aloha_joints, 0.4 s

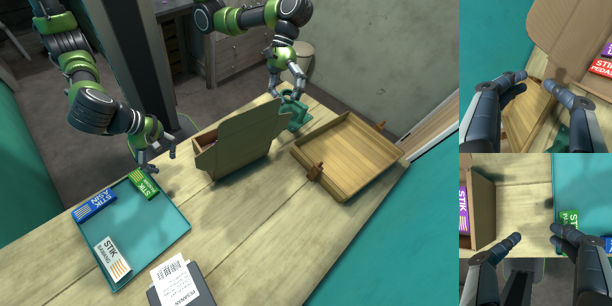R joints 2 7 96 45 -96 82, 551 -147 874, 24 8 -97, 15 -99 -5, 46, tips 0 -32 145, 12 31 146, -12 31 147. L joints 15 11 105 34 -105 -1, 638 232 1008, 81 -32 -49, -59 -38 -71, 26, tips 0 22 146, 12 -21 146, -12 -21 146. Torso joints 673. Base. Camera 926 -194 1413, -45 35 -82, 56 82 5
[0.259, 0.185, 1.840, 0.597, -1.839, -0.018, 0.20, 0.000, 0.022, 0.146, 0.012, -0.021, 0.146, -0.012, -0.021, 0.146, 0.034, 0.126, 1.673, 0.779, -1.670, 1.435, 0.36, 0.000, -0.032, 0.145, 0.012, 0.031, 0.146, -0.012, 0.031, 0.147, 0.673, 0.000, 0.000, 0.000]

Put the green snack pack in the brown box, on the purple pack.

[0.259, 0.185, 1.839, 0.597, -1.840, -0.018, 0.21, 0.000, 0.022, 0.146, 0.012, -0.021, 0.146, -0.012, -0.021, 0.146, 0.240, 0.131, 1.642, 0.831, -1.825, 1.237, 0.37, 0.000, -0.032, 0.145, 0.012, 0.031, 0.146, -0.012, 0.031, 0.147, 0.673, 0.000, 0.000, 0.000]
